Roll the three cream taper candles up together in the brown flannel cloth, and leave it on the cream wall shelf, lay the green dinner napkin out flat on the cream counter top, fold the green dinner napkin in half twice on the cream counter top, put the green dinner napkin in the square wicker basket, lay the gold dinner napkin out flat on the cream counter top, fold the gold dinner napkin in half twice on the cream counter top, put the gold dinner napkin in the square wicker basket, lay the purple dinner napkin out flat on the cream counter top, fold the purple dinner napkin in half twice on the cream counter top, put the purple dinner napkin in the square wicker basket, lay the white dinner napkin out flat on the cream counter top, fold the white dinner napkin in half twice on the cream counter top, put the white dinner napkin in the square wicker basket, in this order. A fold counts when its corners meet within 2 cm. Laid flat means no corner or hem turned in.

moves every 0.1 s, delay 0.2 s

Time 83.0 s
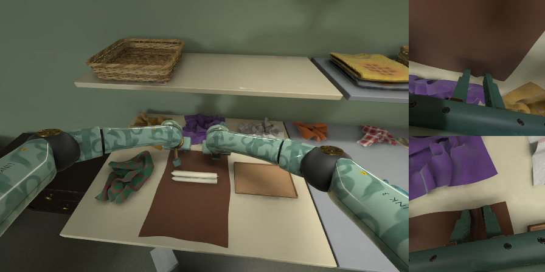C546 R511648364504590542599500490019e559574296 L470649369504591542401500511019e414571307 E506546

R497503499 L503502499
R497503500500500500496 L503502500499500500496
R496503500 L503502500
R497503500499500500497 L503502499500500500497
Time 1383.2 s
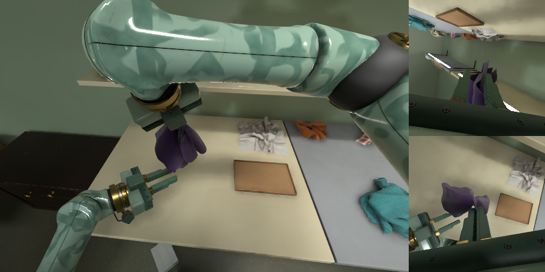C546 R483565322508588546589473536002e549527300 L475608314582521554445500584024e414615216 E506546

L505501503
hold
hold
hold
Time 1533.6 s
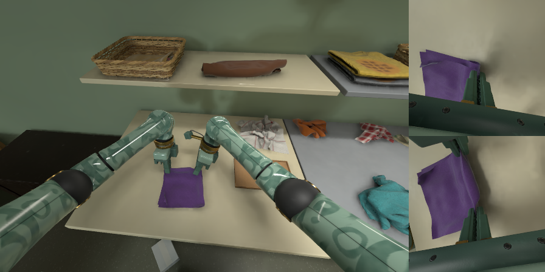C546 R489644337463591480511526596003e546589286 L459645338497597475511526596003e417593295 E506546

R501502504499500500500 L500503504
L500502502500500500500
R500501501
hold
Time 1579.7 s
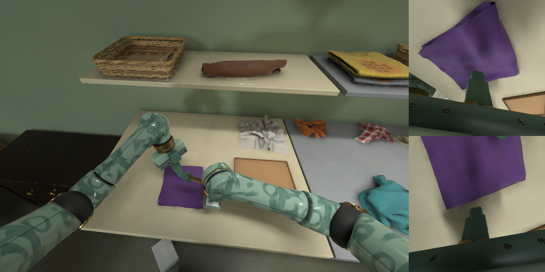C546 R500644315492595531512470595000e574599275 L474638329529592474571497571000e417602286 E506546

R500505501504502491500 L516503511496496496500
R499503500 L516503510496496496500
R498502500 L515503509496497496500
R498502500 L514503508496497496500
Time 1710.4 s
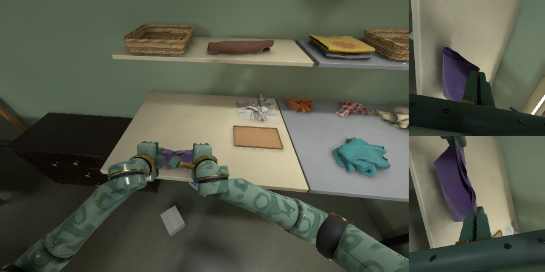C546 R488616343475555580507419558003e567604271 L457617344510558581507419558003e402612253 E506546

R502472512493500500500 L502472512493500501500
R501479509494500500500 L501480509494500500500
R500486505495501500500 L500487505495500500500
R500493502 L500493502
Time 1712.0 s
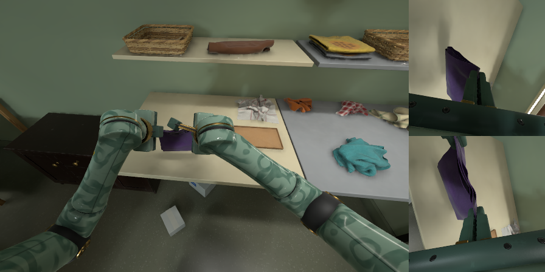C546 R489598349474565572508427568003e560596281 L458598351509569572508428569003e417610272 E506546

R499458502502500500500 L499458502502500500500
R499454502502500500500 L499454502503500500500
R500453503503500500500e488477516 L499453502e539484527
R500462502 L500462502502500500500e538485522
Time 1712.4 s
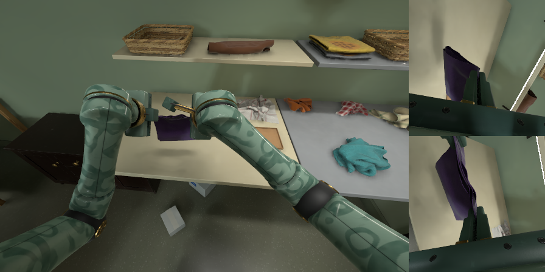C546 R488582350474562574508425566003e556591285 L457582352509566574508425566003e424607281 E506546

R500473501502500499500 L500473502e525487515
R499479501 L501476502503500500500e485482519
R499480500501500500500 L501478500502500500500e443471524
R499479500501500500500 L498480500e442465523
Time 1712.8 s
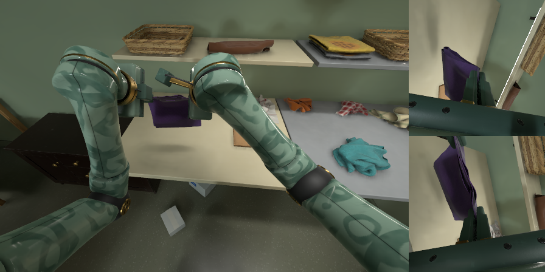C546 R488567351475560576507423564003e552583291 L457567353510564576507423564003e438601290 E506546

R499470501502500500500 L498473500500501499500e453457522
R501461501503500500500 L501462500502501499500e458447522
R501458501504500500500 L500458499503500499500e463443518
R500458500505500500500 L500457499504500499500e473447513
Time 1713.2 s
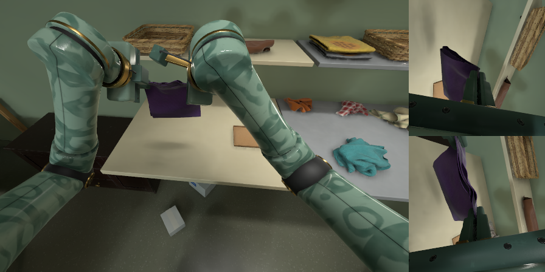C546 R488555352474559577507422562003e549577293 L457556353509562578508421561003e417586300 E506546

R500455500505500499500 L501455499505501499500e478448509
R501453501506500499500e502462512 L502453500505501499500e480447505
R502453501507501499500e507460511 L501452500506501499500e483448501
R503453500507500500500 L502452500507501499500e486452498
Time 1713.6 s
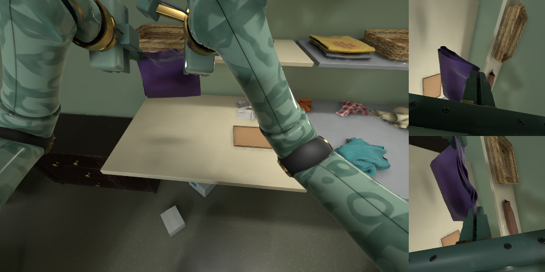C546 R488536352475554581506418557003e544566297 L457537354509557582507418556003e405562307 E506546

R502455500506500500500 L502455500507500499500e493460498
R501458500506500499500 L501457500506500499500
R501463500506500499500 L501463500506501499500
R501470500506500500500 L502469500506501499500
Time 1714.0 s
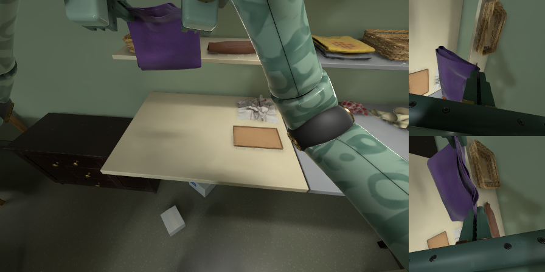C546 R489517353476546585506413549003e545551301 L458517354510549587506413548003e400541307 E506546

R501478500506500500500 L501478500505500499500
R501486500504500500500 L501485499504500499500
R500493500 L500492499
R500497500501500500500
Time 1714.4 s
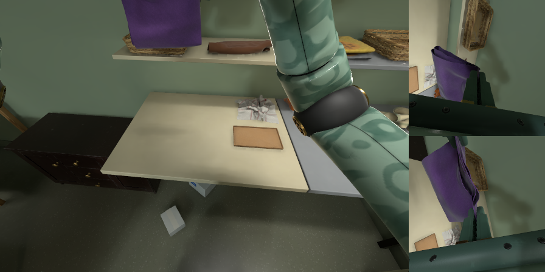C546 R489505353476539589505409541003e545542301 L458506354511542590505409542003e402534308 E506546

hold
hold
hold
hold
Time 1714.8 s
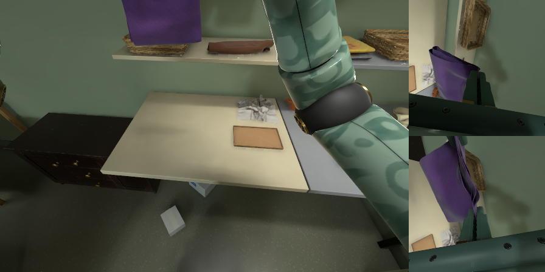C546 R489504353476538589505409540003e545541301 L458504354511541590505409541003e402533308 E506546

L500500500501500500500
hold
L501499499 B502500500
B504500500
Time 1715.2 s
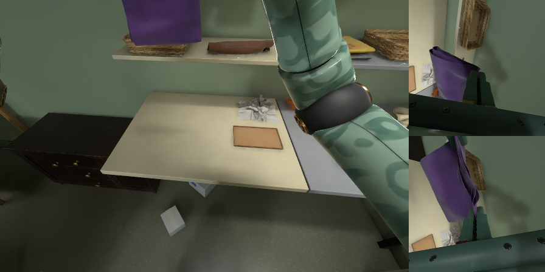C546 R489504353476538589505409540003e545541301 L458505354511541591505409540003e402534308 E506546

B507500500
B510500500
B513500500
B515500500
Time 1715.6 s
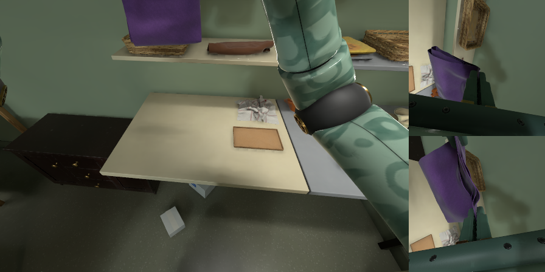C546 R489504353476538589505409540003e545541301 L458504354511540591505409540003e402534308 E506546

B518500500
B520500500
B521500500
B523500500
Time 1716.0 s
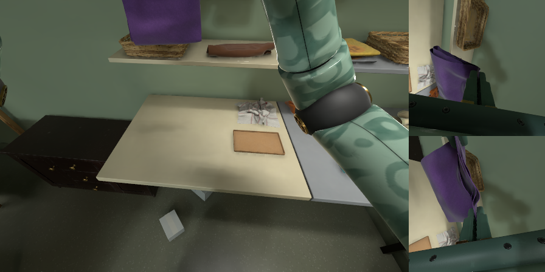C546 R489504353476538589505409540003e545541300 L458504354511540591505409540003e402534307 E506546

B525500500
B526500500
L500500500 B526500500
B526500500
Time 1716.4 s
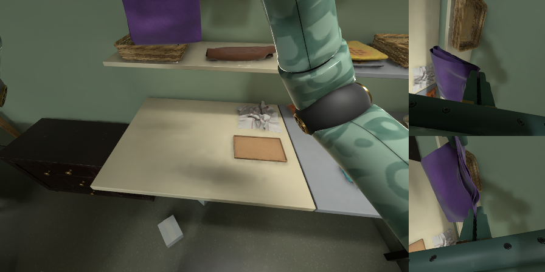C546 R489504353476538589505409540003e545541300 L458504354511540591505409540003e402534307 E506546

B527500500
B527500500
B526500500
B525500500
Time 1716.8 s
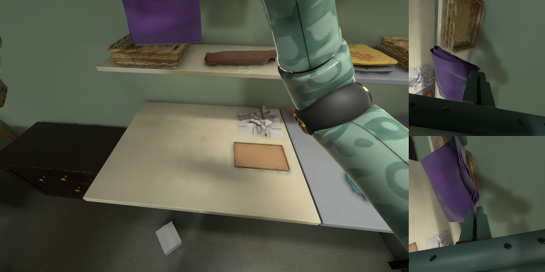C546 R489504353476538589505409540003e545541300 L458504354511540591505409540003e402534307 E506546

B524500500
B523500500
B521500500
B519500500
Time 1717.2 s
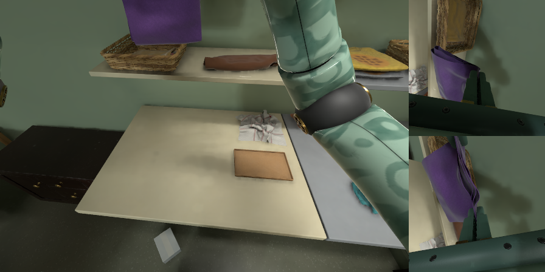C546 R489504353476538589505409541003e545541300 L458504354511540591505409540003e402534307 E506546

B517500500
B515500500
B512500500
B509500500
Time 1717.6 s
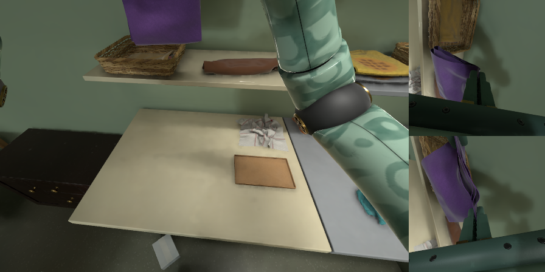C546 R489504353476538589505409541003e545541300 L458505354511541591505409540003e402534307 E506546

B507500500
hold
B501500503
B500500514
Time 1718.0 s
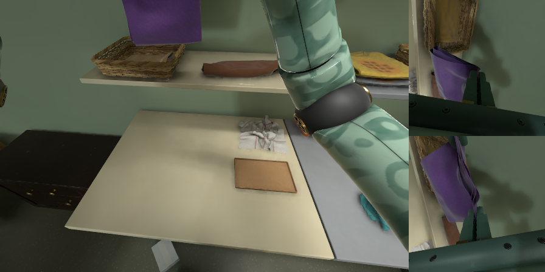C546 R489504353476538589505409541003e545541301 L458504354511541591505409540003e402534308 E506546

B500500531
B500500547
B500500558
B500500563
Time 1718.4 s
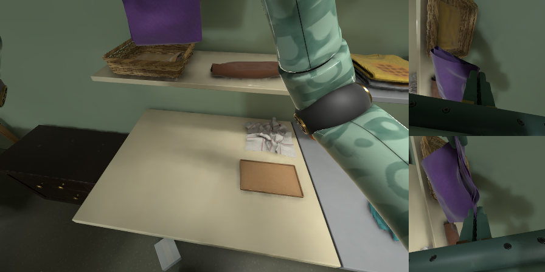C546 R489504353476538589505409540003e546541300 L458504354511541591505409540003e403534310 E506546

B500500561
B500500552
B500500538
B500500519
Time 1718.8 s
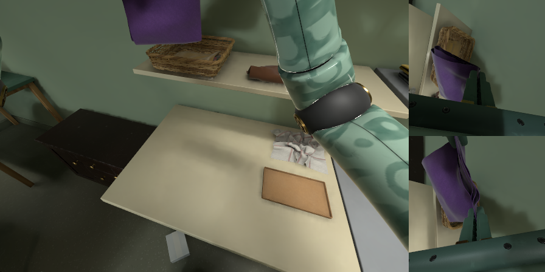C546 R489504353476538589505409540003e547541300 L458504354511540591505409540003e404534310 E506546

hold
hold
hold
hold
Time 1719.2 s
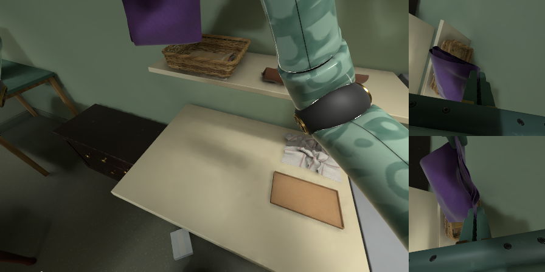C546 R489504353476538589505409540003e545541301 L458505354511540591505409540003e402534308 E506546

hold
hold
hold
R502499502501501500500 L502499502501501500500
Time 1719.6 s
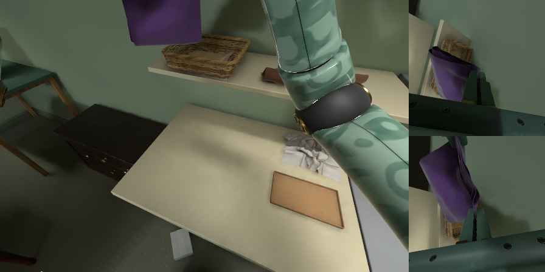C546 R489504353476538589505409540003e545541301 L458504354511540591505409540003e402534308 E506546

R504498504502502500500 L503499506502502500500
R507498509502503499500 L507499512503503499500
R509498513503504499500 L510497517503504499500
R512497516504504499500 L512497521503504499500
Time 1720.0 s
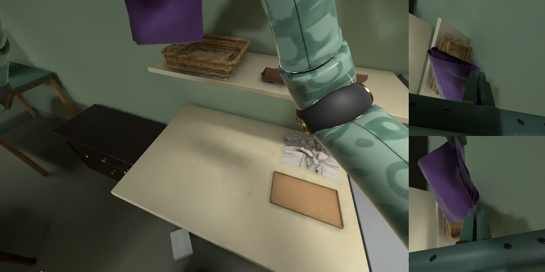C546 R490503355478537590506408539003e546541301 L459504356513539591506408539003e403535309 E506546

R513497519504504499500 L513497524504504499500
R514497521503505500500 L514497527504504499500
R515496522504505500500 L515497528504505499500
R515497523504505499500 L516496529505505499500
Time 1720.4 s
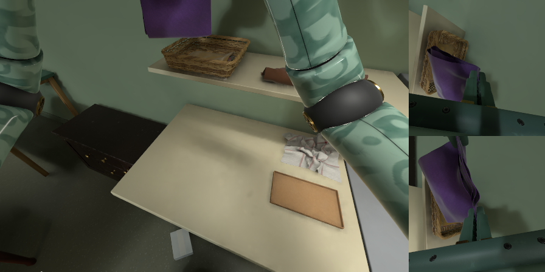C546 R496503362485533593507406534003e549540302 L464503366519535592507406535003e410541312 E506546

R514497523504505499500 L516496529505505499500
R513497522504504499500 L514497527504505499500
R511498521504504499500 L513498526504504499500
R511499520503504499500 L512499525504503499500
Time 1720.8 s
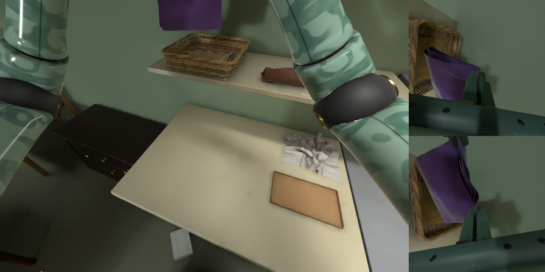C546 R502501373492528596508405529003e552539302 L471502379526530592508405529003e417544314 E506546

R510501520503503499500 L512500524504503499500
R509503521503502499500 L511502524504503499500
R509505522503503499500 L511505524504503499500
R510507522503503499500 L511507524503503498500
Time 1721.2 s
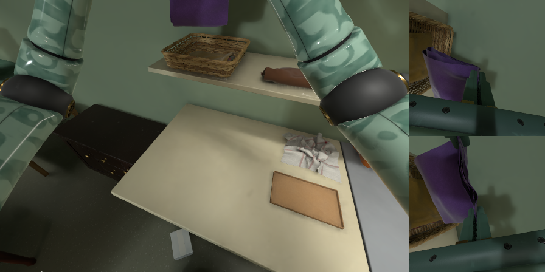C546 R507502382498524597508403524003e554537302 L477503391531526591508403524003e422544315 E506546

R510508521503502499500 L511507524503503498500
R509508521503502499500 L511507524504503499500
R509508521503503500500 L510508523504503499500
R508508520503503499500 L509508522503503499500
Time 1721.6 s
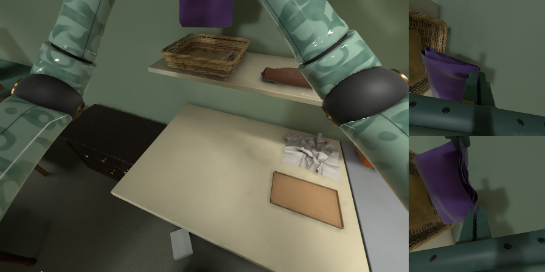C546 R511505392502521598507402520003e555537302 L481506402536521591507402520003e426545315 E506546

R508508519503502499500 L509508521503503499500
R508508518503502499500 L510507521503502499500
R508508518503502499500 L510508520503501498500
R508508519503501499500 L510508520503502498500
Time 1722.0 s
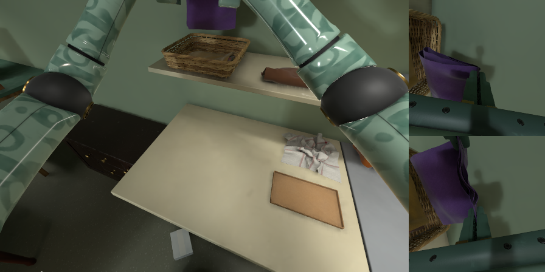C546 R515509401506517598507402516003e554537302 L486510412540517590507402516003e430544315 E506546

R507508517503501499500 L508508519
R505507513502501499500 L506506514502501499500
R504505508502501499500 L505503509502501499500
R502501503 L502501504
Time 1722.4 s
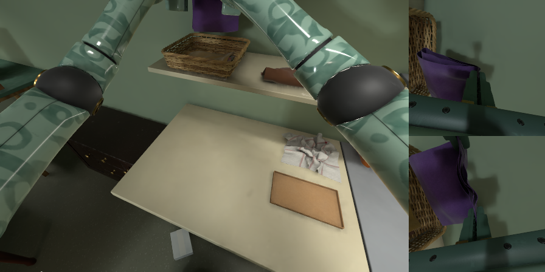C546 R519513409509513599506401512003e552536301 L490514420542514590506401513003e436542316 E506546

R501500500
L500499499
hold
hold
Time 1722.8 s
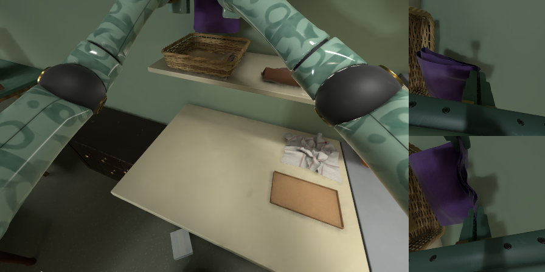C546 R520514411509511599505401511003e551536301 L491515422543512590505401511003e439541316 E506546

hold
R499499499 L500498499
L499498499
hold
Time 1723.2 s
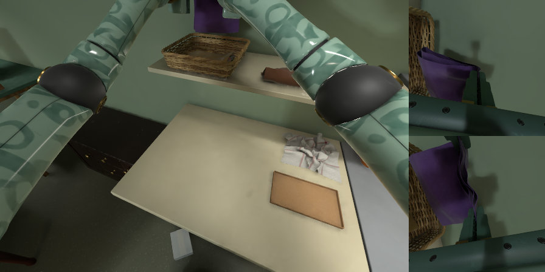C546 R520514411509512599505401511003e551536301 L491515422543512590505401511003e439541316 E506546

hold
hold
hold
hold
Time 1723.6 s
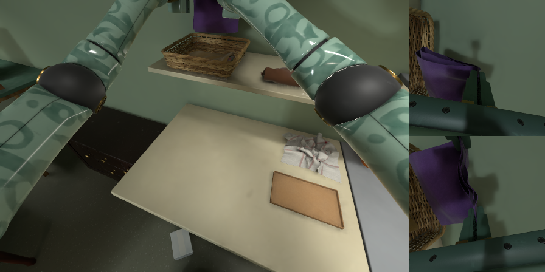C546 R519514411509512599505401511003e551536301 L490514422543512590505401511003e439540316 E506546

R501502501501501500500 L502502501501501500500
R502506504501502500500 L503506505502502499500
R503511507502503499500 L504510509502503499500
R503513508502503499500 L504514511502503499500
R503515507502503499500 L504515510502502499500
